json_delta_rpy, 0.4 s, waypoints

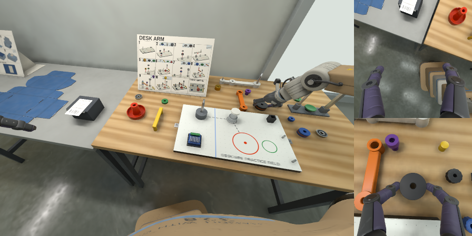R 501 -578 840, 49 -20 -85, -37 -93 0, 54, tips 0 -36 146, 0 35 147. L 356 355 1079, 29 0 -96, 0 -100 0, 126, tips 0 75 146, 0 -74 147. Base. Head -13 49. Camera 101 -18 1321, 64 -14 -75, -22 -98 0

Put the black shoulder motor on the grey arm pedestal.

{"right": {"position": {"x": 0.1, "y": 0.2, "z": 0.0}, "grip": 0.28, "thumb": {"thumb_x": 0.0, "thumb_y": 20.7, "thumb_z": -5.2}, "index": {"index_x": 0.0, "index_y": -27.0, "index_z": -8.3}}, "left": {"position": {"x": -0.1, "y": 0.1, "z": 0.0}}}
